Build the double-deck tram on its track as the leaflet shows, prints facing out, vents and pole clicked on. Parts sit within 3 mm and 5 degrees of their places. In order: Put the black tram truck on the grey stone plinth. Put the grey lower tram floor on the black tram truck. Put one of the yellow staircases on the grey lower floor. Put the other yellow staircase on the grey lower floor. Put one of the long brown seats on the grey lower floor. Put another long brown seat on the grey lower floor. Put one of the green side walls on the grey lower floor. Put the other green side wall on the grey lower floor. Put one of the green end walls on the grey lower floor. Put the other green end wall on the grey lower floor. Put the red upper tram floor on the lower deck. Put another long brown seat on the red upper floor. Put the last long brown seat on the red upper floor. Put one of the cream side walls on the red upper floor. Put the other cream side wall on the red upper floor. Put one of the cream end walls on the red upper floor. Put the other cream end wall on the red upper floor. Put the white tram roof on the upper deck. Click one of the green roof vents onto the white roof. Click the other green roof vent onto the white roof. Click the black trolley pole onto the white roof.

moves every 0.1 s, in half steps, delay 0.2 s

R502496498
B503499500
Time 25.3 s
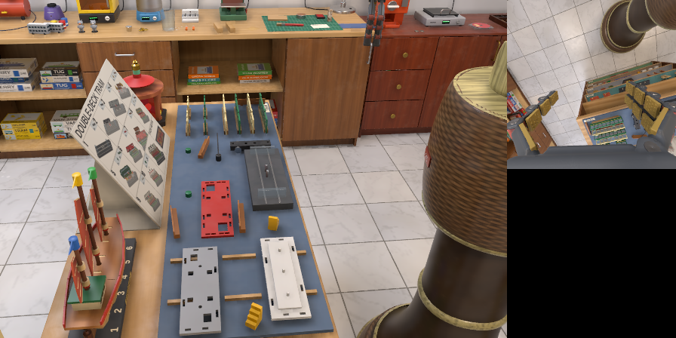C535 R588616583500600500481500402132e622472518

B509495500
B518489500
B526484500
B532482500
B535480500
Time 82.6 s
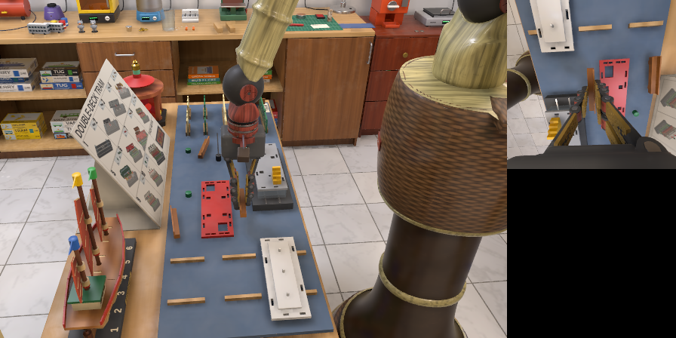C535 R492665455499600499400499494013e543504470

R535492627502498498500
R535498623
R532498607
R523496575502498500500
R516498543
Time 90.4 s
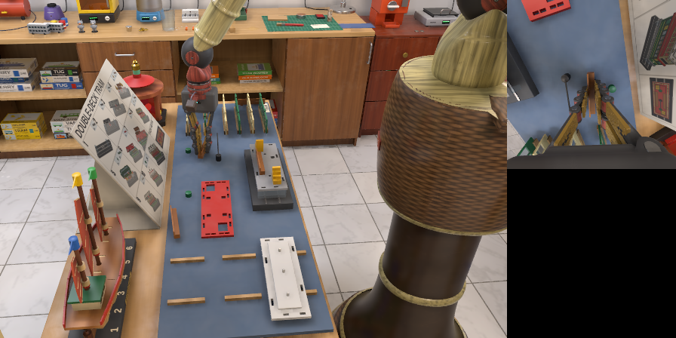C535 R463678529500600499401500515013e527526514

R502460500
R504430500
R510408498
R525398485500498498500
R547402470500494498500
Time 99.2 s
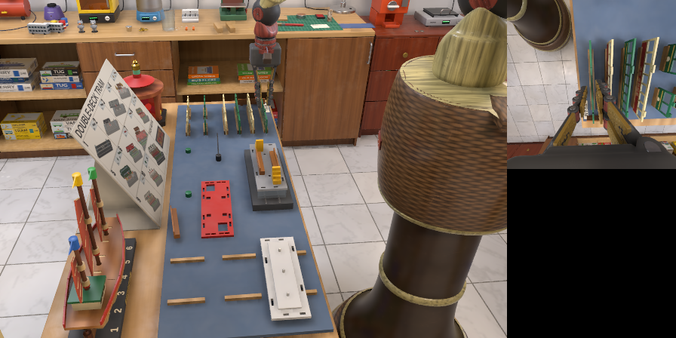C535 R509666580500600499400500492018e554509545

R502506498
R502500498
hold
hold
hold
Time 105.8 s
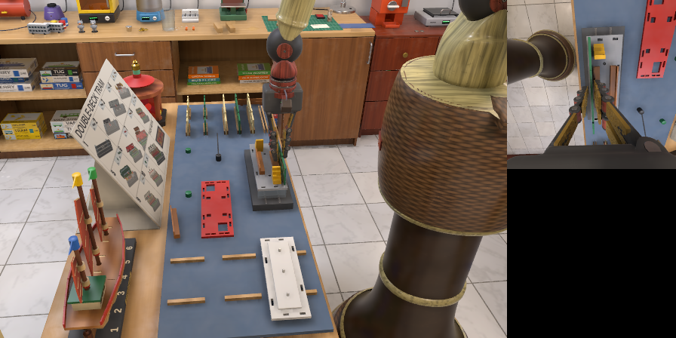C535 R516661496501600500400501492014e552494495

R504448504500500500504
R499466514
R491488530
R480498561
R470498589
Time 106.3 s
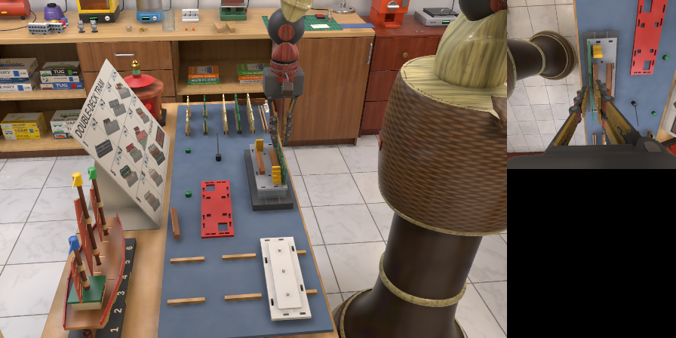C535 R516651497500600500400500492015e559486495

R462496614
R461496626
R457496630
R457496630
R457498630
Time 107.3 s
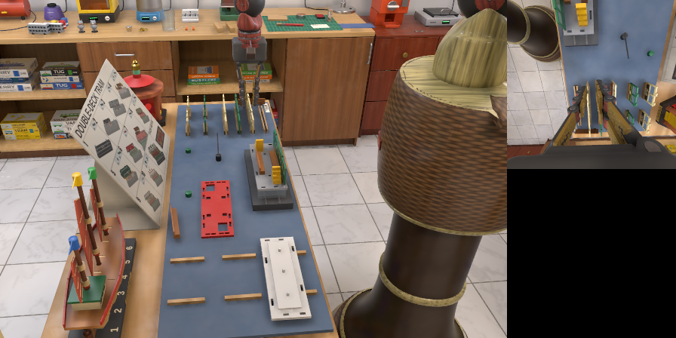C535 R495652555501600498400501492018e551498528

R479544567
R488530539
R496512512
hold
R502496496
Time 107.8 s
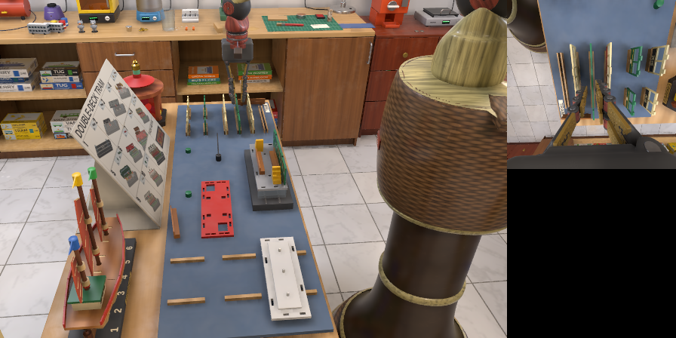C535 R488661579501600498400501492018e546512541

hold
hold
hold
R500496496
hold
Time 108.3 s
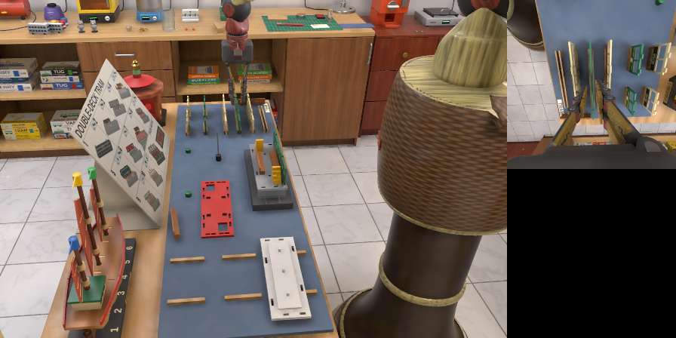C535 R488662579500600499400500492018e546513542

hold
hold
hold
R500506496
R500516496
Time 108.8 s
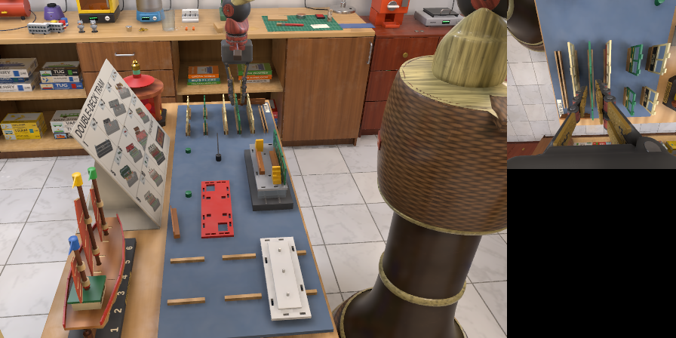C535 R487662579500600499400500492018e546513541

R502532496
R502540498
R502536496
R500518498500500502482
R502506498
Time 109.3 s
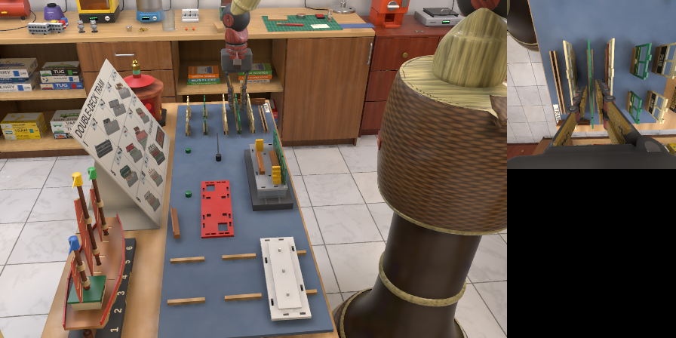C535 R487669578501600499400501492018e544518543

R504500498
hold
hold
R500496498
hold
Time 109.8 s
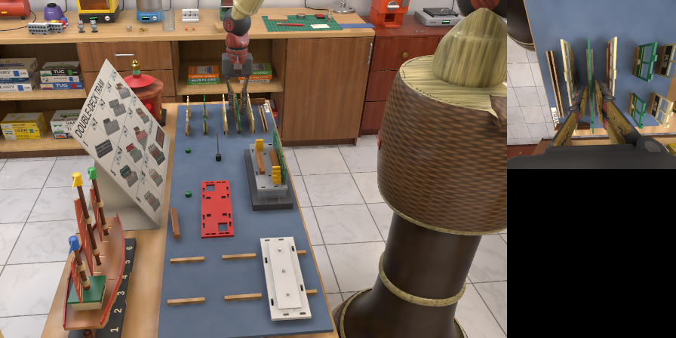C535 R487672578500600499400500492015e543520543

hold
hold
hold
hold
R502494498
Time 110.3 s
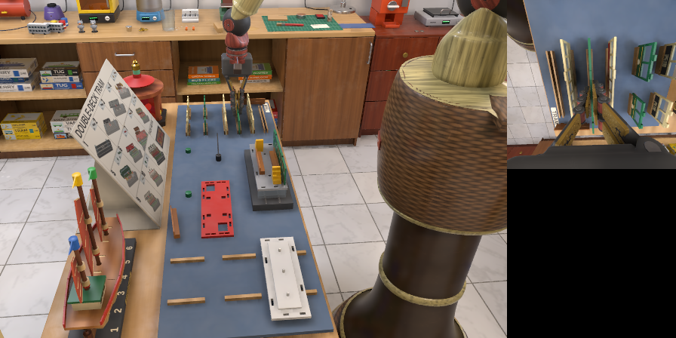C535 R487672578500600499400500492003e543520543

hold
hold
hold
R502480498
R502460498
R502432498
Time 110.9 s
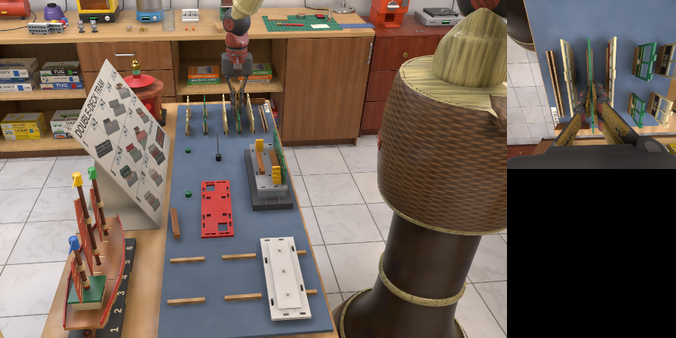C535 R487672578500600499400500492003e543520543

R504412496
R504398492500494498500
R505402484500486498500
R507424468500468498500
R510450450500450498500
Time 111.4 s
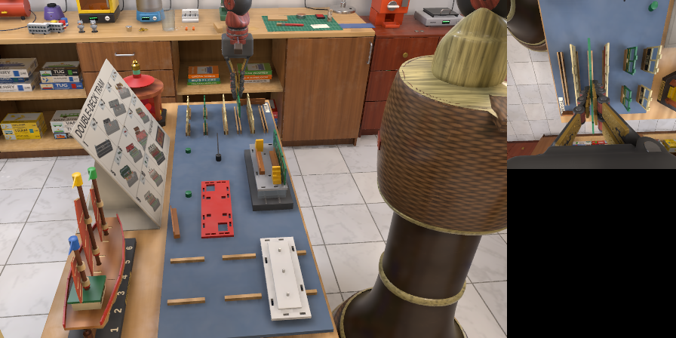C535 R487655578499600499400499490003e548507539

R513476433500432500500
R515492423500418500500
R517498417500412498500
R515496417500412500500
R515498417500412500500
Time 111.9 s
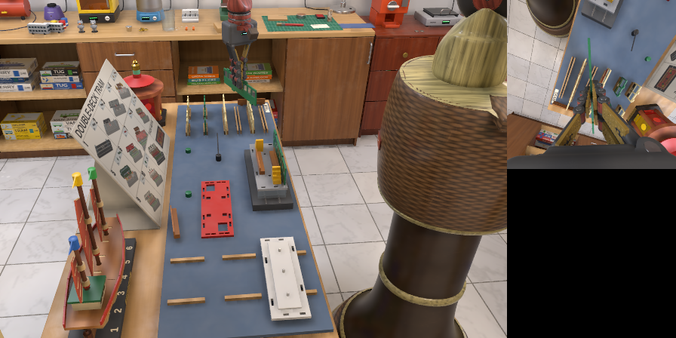C535 R490644564500600500418500443003e552496530

R517498417500412500500
R515498417498412498500
R515496419498412498500
R517498419500412500500
R515496419500412500500
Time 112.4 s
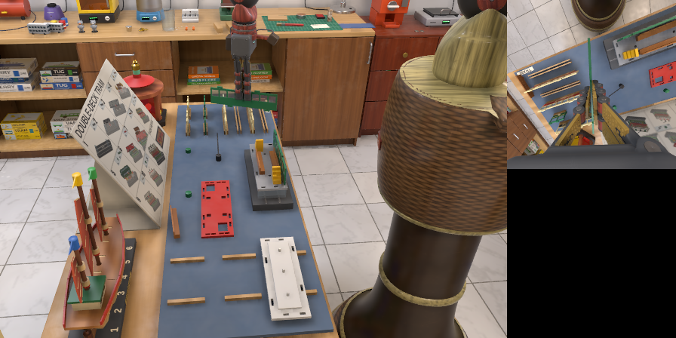C535 R493644545500600501477501403003e554491518

R517496419500412498500
R517496419498412498500
R517496419498412500500
R515496419498412500500
R515496421500412498500
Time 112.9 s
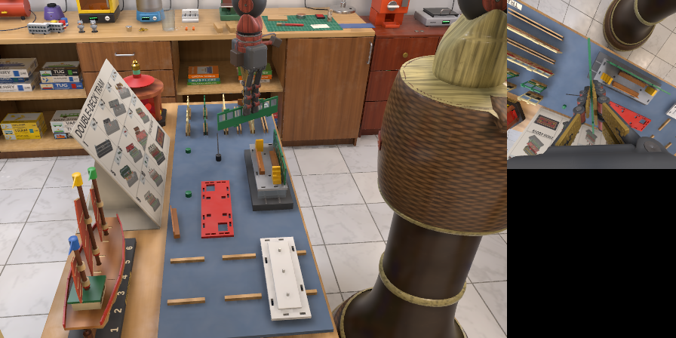C535 R497644521501600501562501421003e555488507

R515496423500416498500
R513498431498426500500
R514498445498438500500
R511502466498458500500
R505510482498478500500
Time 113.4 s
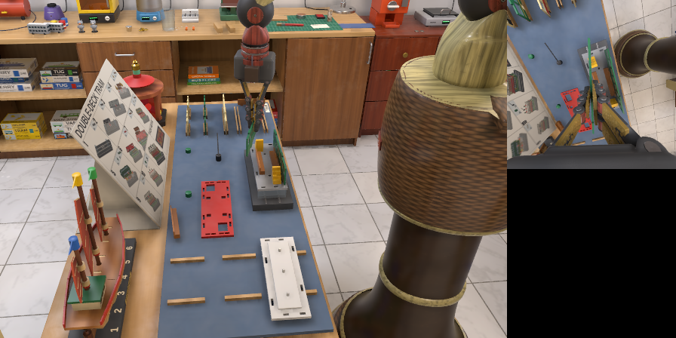C535 R499643500500600502599500487003e556486495

R502530494498492500500
R500544500
R502542502500500500500
R502528502
R504512502
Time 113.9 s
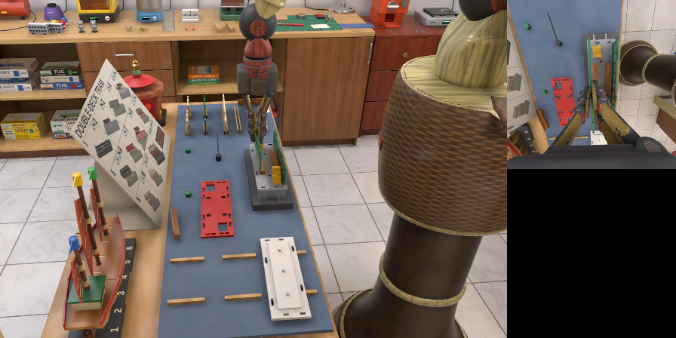C535 R500650494501600501600499508003e553490493

R504502502
R504498502
hold
hold
hold
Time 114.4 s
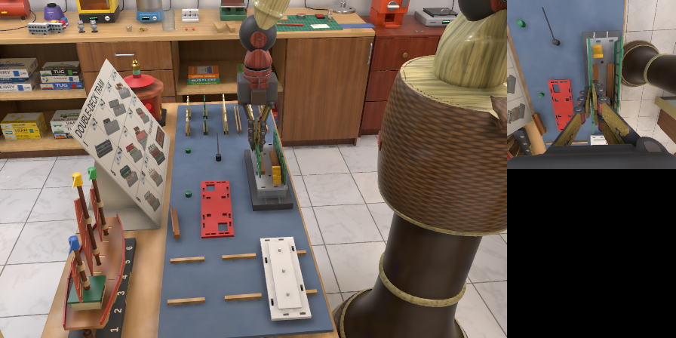C535 R500654494500600501600499508003e550492493

hold
hold
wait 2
R504498506
hold
hold
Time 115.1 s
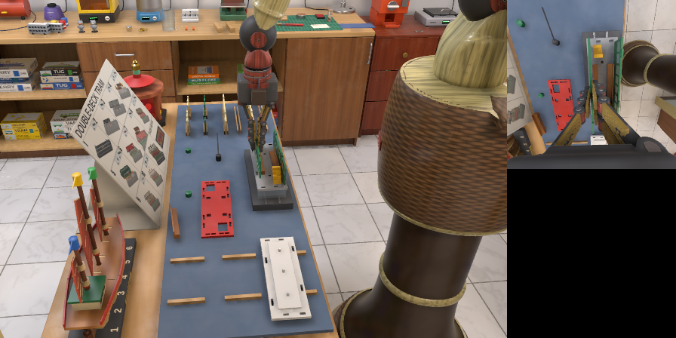C535 R501654494500600501600499508003e550492493

hold
R500504502
R500512502
R502518502
R502518502
R504516502
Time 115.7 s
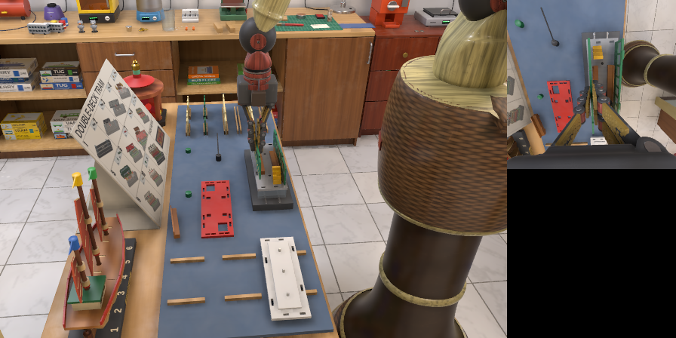C535 R500656495501600501600499508003e549494493

R504512502
R502508502
R502506502
R502502502
hold
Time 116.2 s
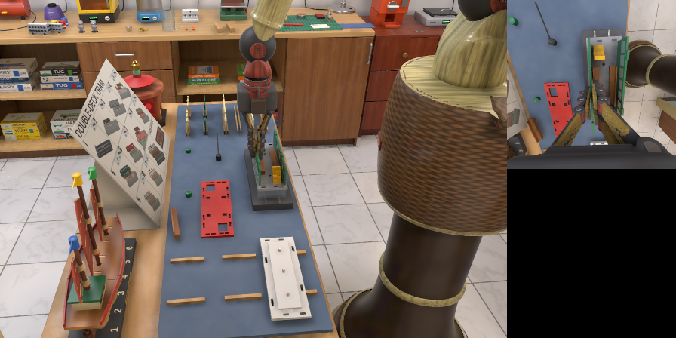C535 R500661495500600501600499508003e547497493

hold
hold
R502496502500500500500
hold
hold
hold
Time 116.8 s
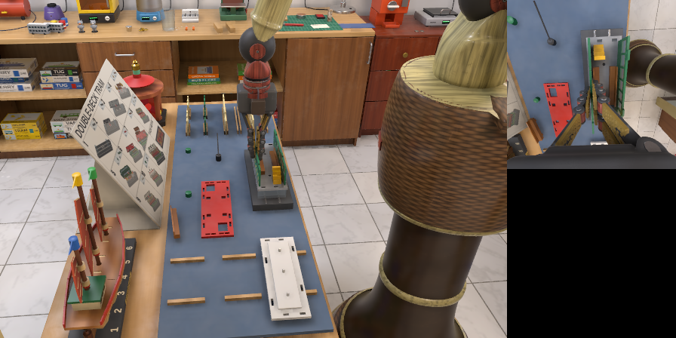C535 R500661495501600501600499508003e547497493

R502498502500500500510
R502498502500500500508
hold
hold
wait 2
R504490500
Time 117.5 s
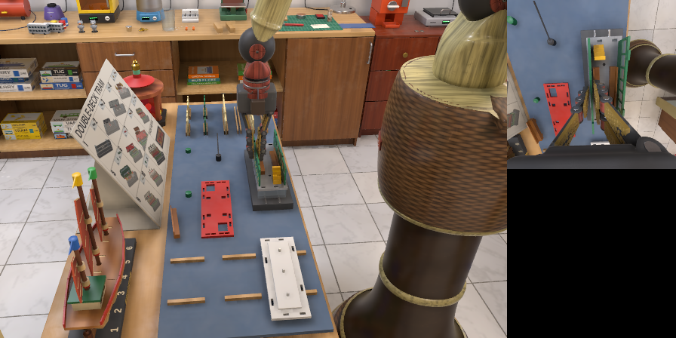C535 R500661495501600501600499508013e546498493

R504478500500500502500
R504464502
R504450502
R502450504500500500504
R496468510
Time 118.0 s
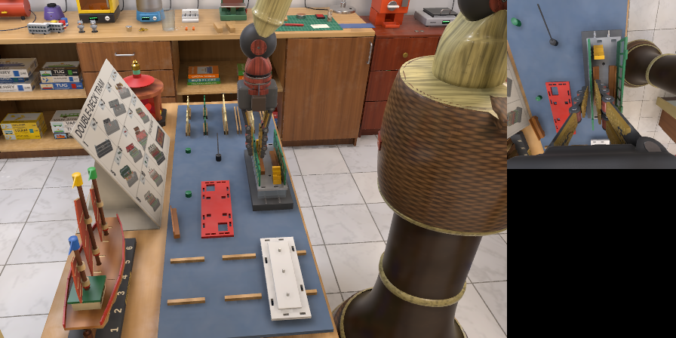C535 R500658495500600501600500508014e549495493

R489490524
R474500549
R459498574
R448496596
R442496608500500500500
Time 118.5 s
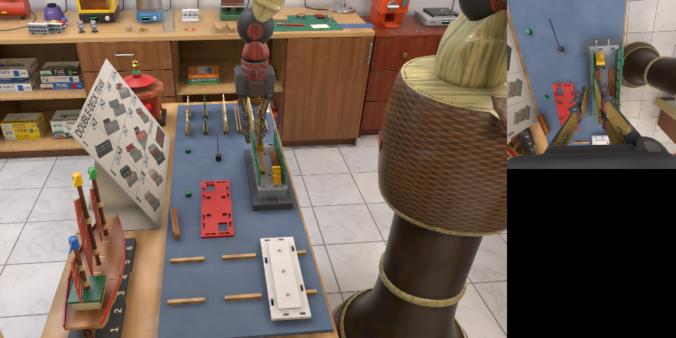C535 R498651500500600501600500508017e551491496

R440496612
R438494613
R438494611
R438498611
R438504611
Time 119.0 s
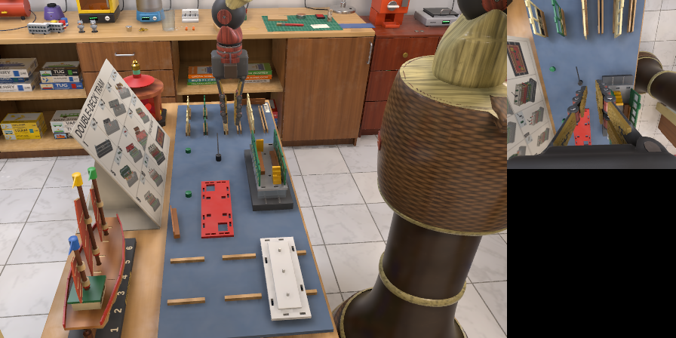C535 R482651528501600500600499508018e544498512

R442518606
R450536594
R461546574
R474538547
R487522523
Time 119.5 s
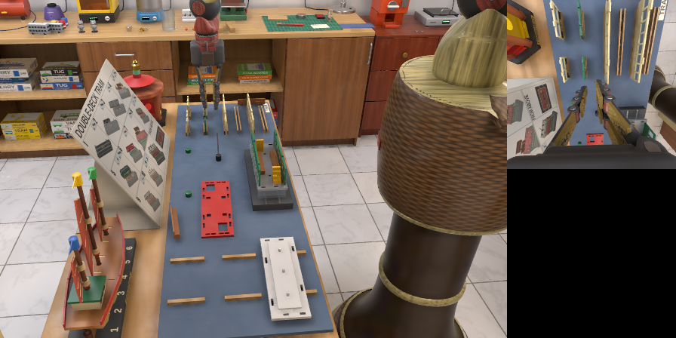C535 R466656556501600500600499508018e537513527

hold
R502498498
hold
hold
hold
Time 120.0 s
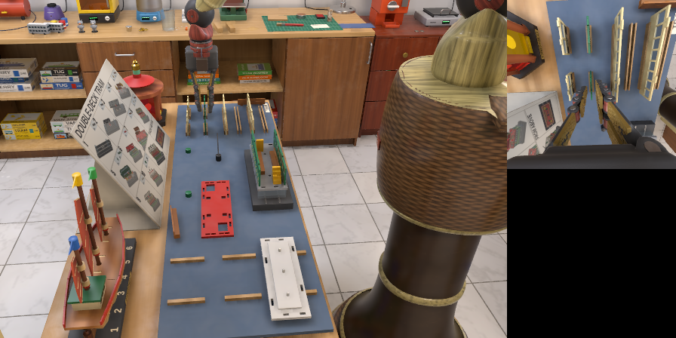C535 R462662563500600500600500508018e534520531

hold
R502496496
R502496494
hold
hold
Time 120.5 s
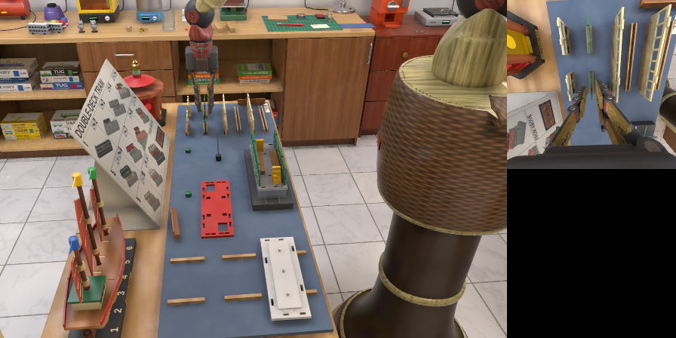C535 R462662563500600501600500508018e534521531

hold
R502506500
R500516500
R502532498
R502542498
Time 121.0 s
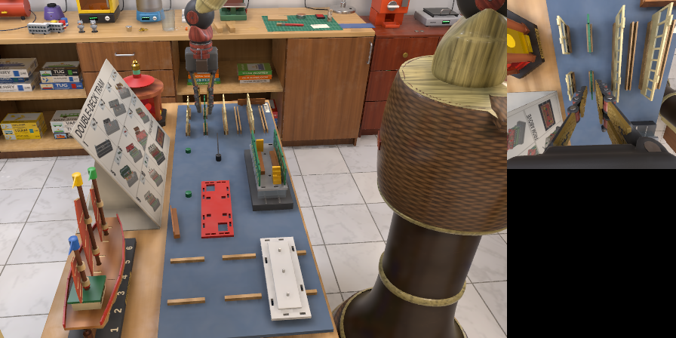C535 R462662563500600501600500508018e533521531

R502536498
R502520500500500500482
R502504500
R504500498
hold
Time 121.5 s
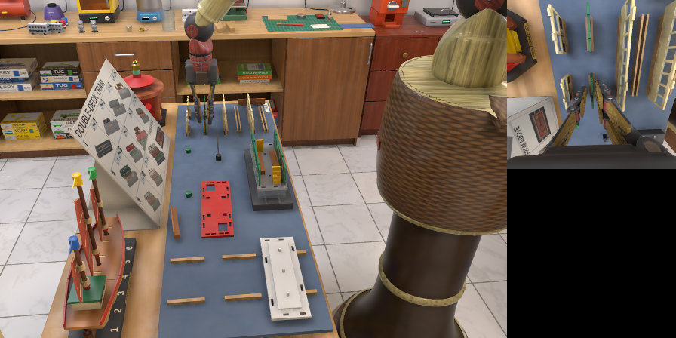C535 R462672563501600500600499508018e531528532

hold
hold
hold
hold
R502480500
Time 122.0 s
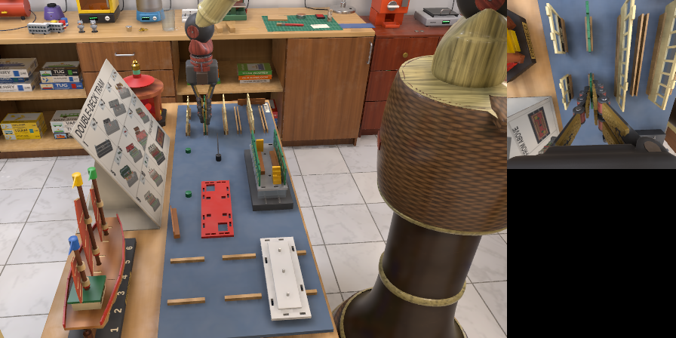C535 R462672563501600500600499508003e531528532

R502460500
R502428500
R504406496
R508394490500504500500
R515396475500510498500
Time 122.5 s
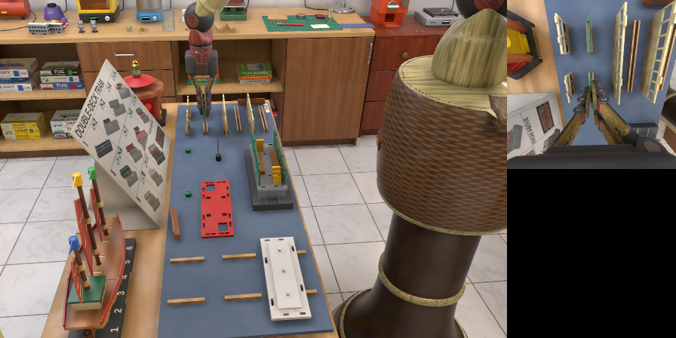C535 R462662563500600501600500508003e533522531

R528402449500524498500
R541414422498536498500
R554446398498548500500
R561474383498556500500
R567494379500558498500
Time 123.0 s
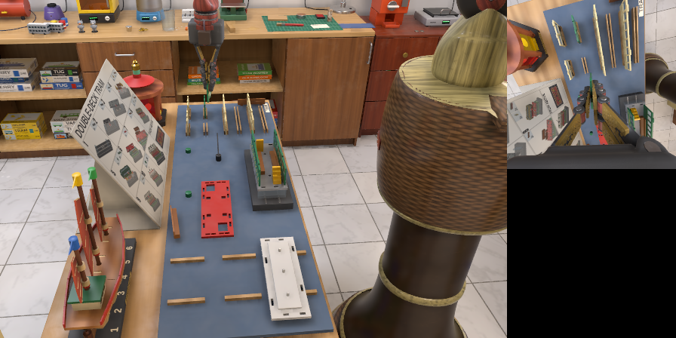C535 R468638551500600501599500487003e543501523

R563496379498558498500
R563498379498558498500
R565498381498558500500
R567498381498558500500
R567498381498558500500
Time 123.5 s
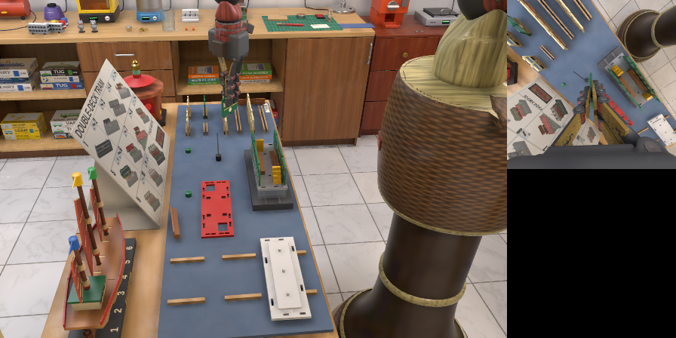C535 R485636519500600501579501439003e552488507

R565498381496558498500
R563498381496558500500
R563498383498558500500
R560498392498554500500
R549498412496544498500
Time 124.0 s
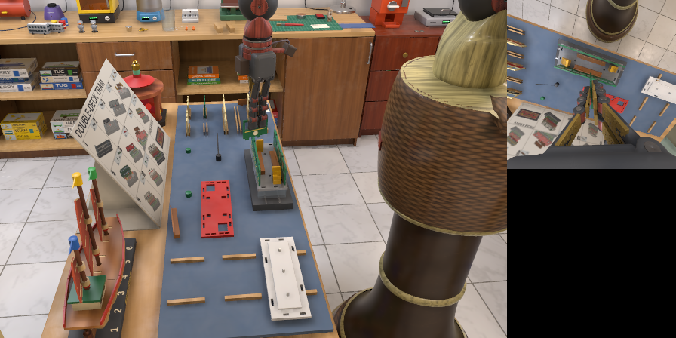C535 R500636490500600501542501409003e561481490

R534504439496532498500
R519522467496518498500
R508544488
R502562498498502500500
R502568500
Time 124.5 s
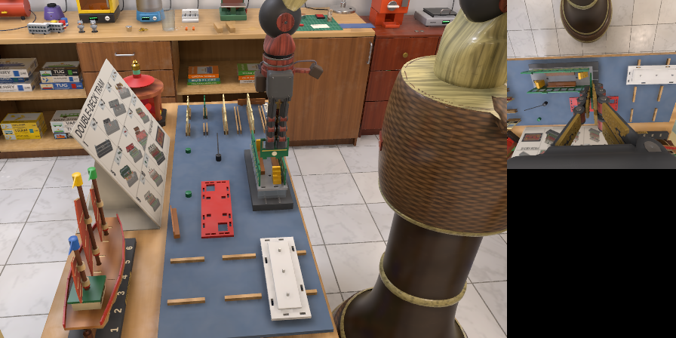C535 R511640469501600500508500400003e565480480

R502554500500500502500
R504532500
R504512502
R504504502
hold
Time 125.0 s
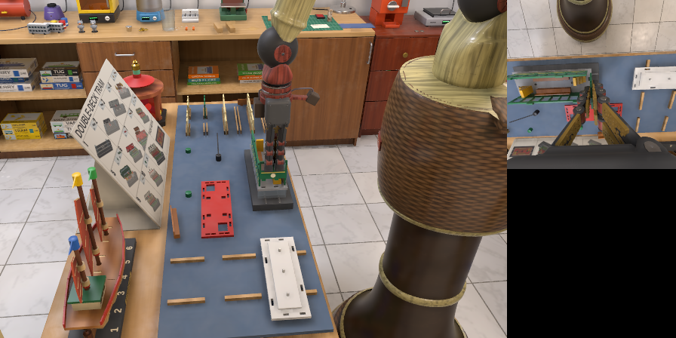C535 R510654469501600500508500400003e556490478

hold
hold
hold
hold
hold
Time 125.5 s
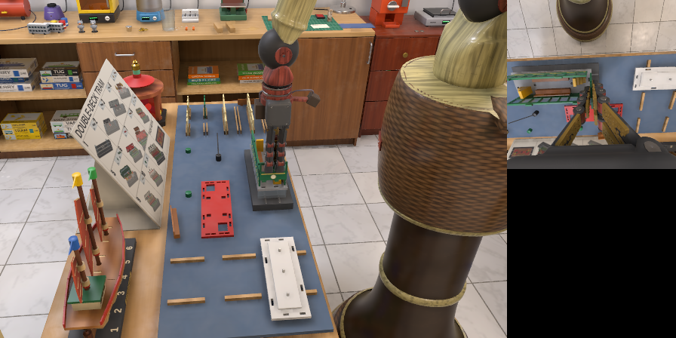C535 R510654469501600500508500400003e555490478

hold
R504496504
R504496506
hold
R502496502
hold
R502498502
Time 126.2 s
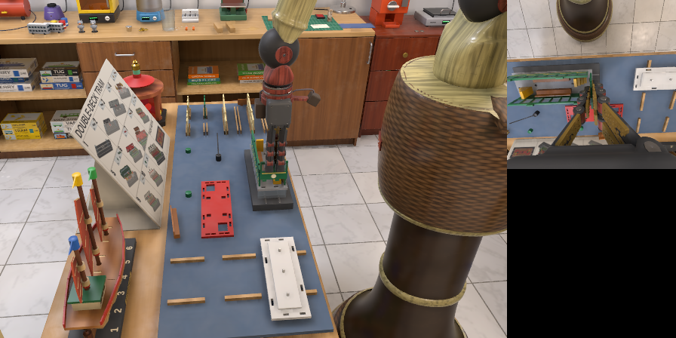C535 R511654469501600500508500400003e555490478

R502504504
R502512506
R502516508
R502516508
R502514506
R502512502
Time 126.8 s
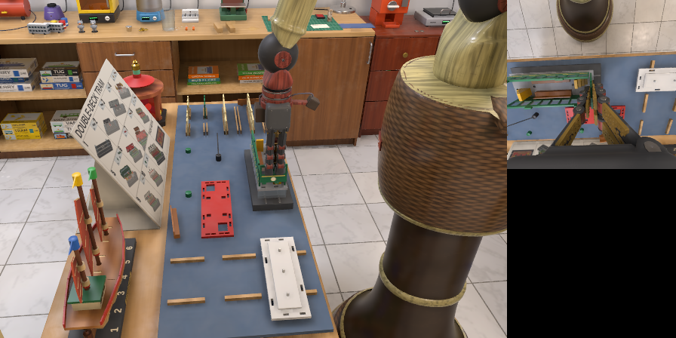C535 R511657470501600500508500400003e554492478

R504510502
R504508502
hold
hold
R502498502500500500510
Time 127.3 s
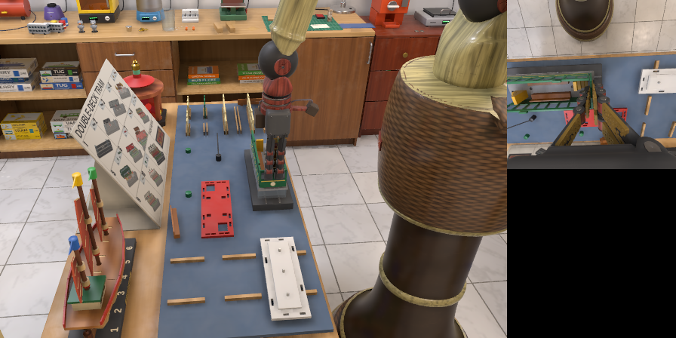C535 R510661470500600500508500400003e551495478

R502498502500500500508
hold
hold
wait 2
R502494502
R504478502
